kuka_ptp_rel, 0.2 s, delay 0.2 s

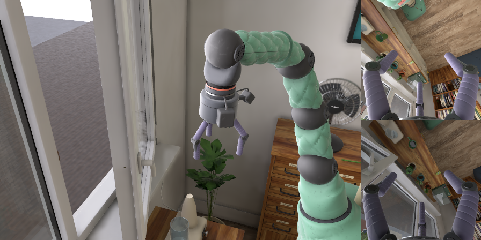R joints 17 -7 7 70 -20 102 -22, 349 -456 1602, 1 -1 -100, 1 100 -1, 102. L joints -41 26 -11 76 -15 102 40, 420 -14 1600, 0 0 -100, 0 100 0, 102. Torso joints 473. Camera 960 -324 2060, -80 -29 -52, -34 94 0

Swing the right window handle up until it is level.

R: PTP_REL {A1 3.31, A2 -6.82, A3 3.87, A4 9.15, A5 -4.34, A6 -12.43, A7 0.98}
R: GRIP(65.9)
L: PTP_REL {A1 0.11, A2 0.13, A3 -0.01, A4 -0.14, A5 0.01, A6 0.02, A7 -0.11}
